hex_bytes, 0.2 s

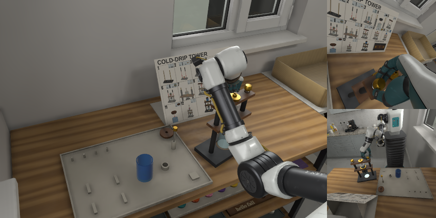R 219 548 806, -1 100 0, 34 1 94, 21, tips 16 28 124, 24 64 125, 6 64 125, -10 42 56, -22 42 51. Base. Camera 825, 2 60 80, 100 -4 0

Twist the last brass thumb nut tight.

8017F87FC7F880AC3DF04800800800800800800800800800800800800800800800800800800
